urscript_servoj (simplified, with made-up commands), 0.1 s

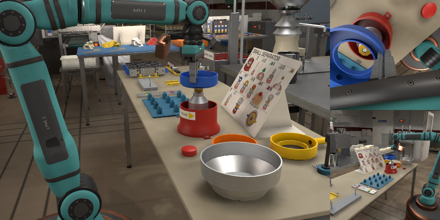R joints 13 -16 110 0 86 -137, 484 -100 199, 0 1 -100, -84 -55 0, 2. Camera -234 -986 445, 53 79 -30, 83 -56 -3
servoj([0.2350, -0.2723, 1.9130, 0.0051, 1.5012, -2.3852])
rq_move(251)

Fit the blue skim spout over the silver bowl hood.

servoj([0.2699, -0.2849, 1.9973, -0.0032, 1.4263, -2.4572])
rq_move(255)
